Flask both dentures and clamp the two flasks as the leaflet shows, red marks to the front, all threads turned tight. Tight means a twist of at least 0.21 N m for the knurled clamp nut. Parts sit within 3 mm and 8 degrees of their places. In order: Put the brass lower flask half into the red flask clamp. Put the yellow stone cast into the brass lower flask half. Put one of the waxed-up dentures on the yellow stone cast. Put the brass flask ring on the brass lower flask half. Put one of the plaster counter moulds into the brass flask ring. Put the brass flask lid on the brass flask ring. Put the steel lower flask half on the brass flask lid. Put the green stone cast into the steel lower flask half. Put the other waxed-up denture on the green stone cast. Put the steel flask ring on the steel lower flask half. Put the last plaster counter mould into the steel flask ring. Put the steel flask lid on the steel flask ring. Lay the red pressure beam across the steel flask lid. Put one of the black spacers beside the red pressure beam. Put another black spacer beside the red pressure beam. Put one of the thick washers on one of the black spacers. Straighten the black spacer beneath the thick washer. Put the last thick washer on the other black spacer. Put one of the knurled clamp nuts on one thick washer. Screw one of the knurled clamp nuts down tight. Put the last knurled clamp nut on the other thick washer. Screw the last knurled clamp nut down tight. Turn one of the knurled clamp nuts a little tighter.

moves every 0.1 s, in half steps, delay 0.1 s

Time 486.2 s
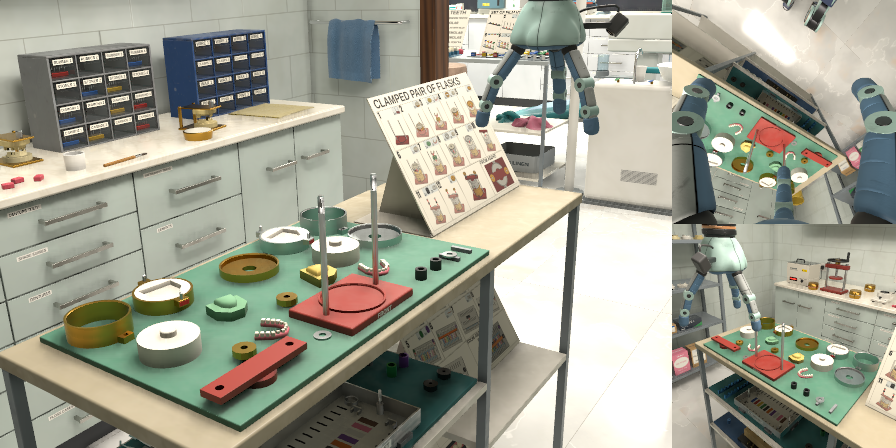C519 R572550494500600500451500413142t500418647i571541647m429541647e649464463

hold
B502502499
B508506498
B516512496
B523518494
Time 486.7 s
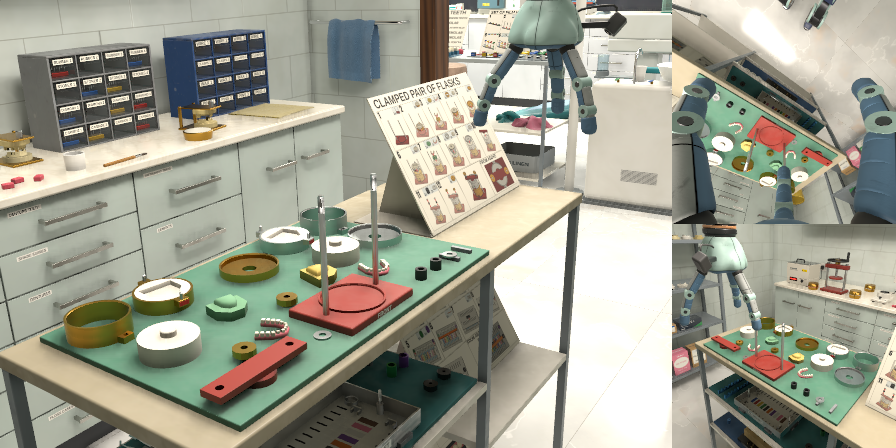C519 R569550494500600500450500413142t500418647i571541647m429541647e645464462

B530523491
B536527490
B540531489
B544534488
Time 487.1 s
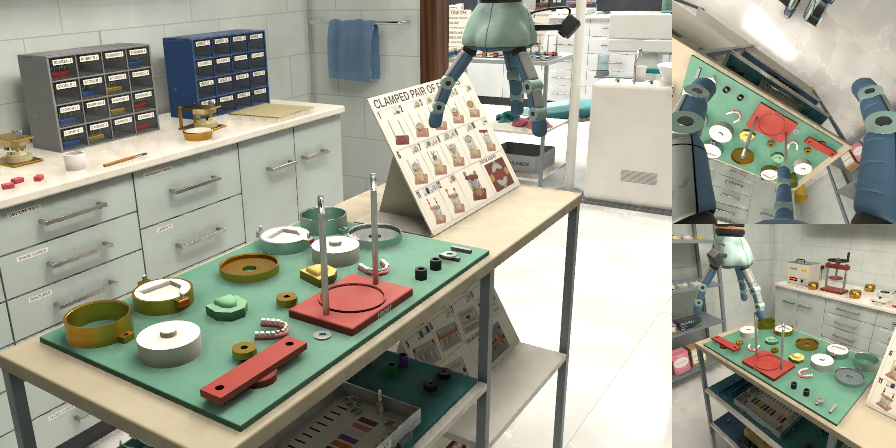C519 R551550494500600500448500415142t500418647i571541647m429541647e626464460

B546535487
B546534487
B545534488
B542532488
